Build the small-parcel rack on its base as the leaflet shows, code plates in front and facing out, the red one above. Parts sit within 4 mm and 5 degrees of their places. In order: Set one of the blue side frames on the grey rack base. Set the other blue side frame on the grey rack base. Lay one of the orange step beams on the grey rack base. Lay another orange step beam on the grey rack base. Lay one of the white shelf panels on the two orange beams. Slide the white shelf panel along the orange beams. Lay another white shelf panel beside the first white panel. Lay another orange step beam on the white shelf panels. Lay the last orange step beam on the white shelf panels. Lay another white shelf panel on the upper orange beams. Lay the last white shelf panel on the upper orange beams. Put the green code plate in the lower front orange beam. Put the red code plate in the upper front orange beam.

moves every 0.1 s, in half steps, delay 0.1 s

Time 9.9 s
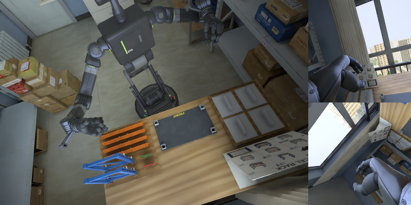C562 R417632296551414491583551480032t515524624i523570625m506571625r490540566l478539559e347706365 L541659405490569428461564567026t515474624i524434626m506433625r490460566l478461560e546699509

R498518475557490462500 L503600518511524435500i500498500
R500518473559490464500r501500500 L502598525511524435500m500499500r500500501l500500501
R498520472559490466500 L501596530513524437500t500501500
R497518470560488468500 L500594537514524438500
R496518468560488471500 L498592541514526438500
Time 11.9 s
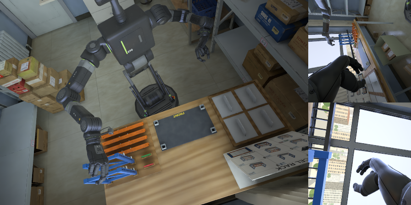C562 R406672253461545420580473446033t515523624i524571625m506571625r490540566l478539559e348673354 L545723435540564435585500552024t515473624i524433625m506434625r490460566l479461560e514714541

R490532499535560499500
R490532502531560501500
R490526505524554503500
R492522509516544503500
R495514509510530504500
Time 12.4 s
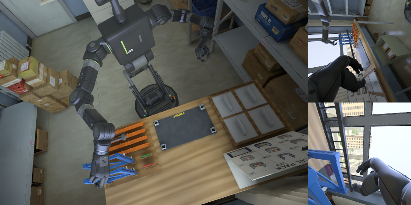C562 R402681255432564464542494410033t515523624i524571625m506571625r490540566l478539559e371669348 L545723435540564435585500552024t515473624i524433625m506434625r490460566l479461560e514714541

R498506506506518502500 L499498502
R497500503
hold
hold
hold
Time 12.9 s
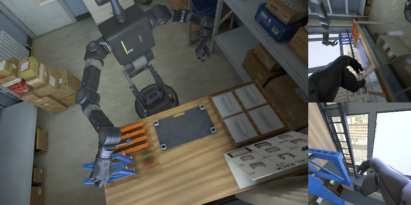C562 R401683257427564478528500404033t515523624i524571625m506571625r490540566l478539559e379667348 L545723435540564435585500552024t515473624i524433625m506434625r490460566l479461560e514714541

R500508500
R502520501
R502534501e496512499
R502542501499500502500e494518500
R502544501e493516502
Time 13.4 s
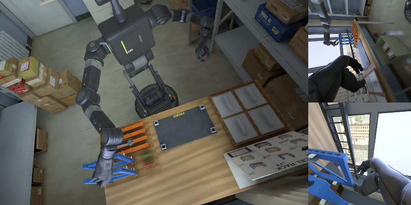C562 R401688257426564478528499404033t515523624i524571625m506571625r490540566l478539559e379669348 L545723435540564435585500552024t515473624i524433625m506434625r490460566l479461560e514714541

R502540501e496518502
R500526500
R499518502
R499506502
hold
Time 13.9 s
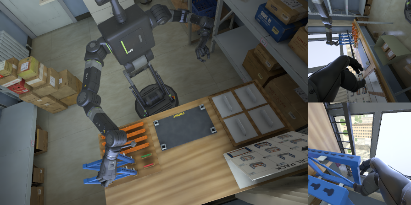C562 R401696257426563478528499404033t515523624i524571625m506571625r490540566l478539559e378673348 L545723435540564435585500552024t515473624i524433625m506434625r490460566l479461560e514714541

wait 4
R497496500
hold
hold
hold
Rt500504500i500495500m500495500
hold
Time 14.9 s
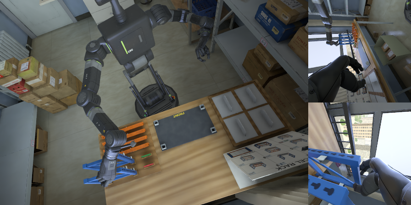C562 R401696257426564478528499404033t515523624i524571625m506571625r490540566l478539559e378673348 L545723435540564435585500552024t515473624i524433625m506434625r490460566l479461560e514714541

Rt500504500i500495500m500495500
Rt500503500i500495500m500495500
Rt500503500i500495500m500495500
Rt500503500i500494500m500495500
Rt500503500i500494500m500495500
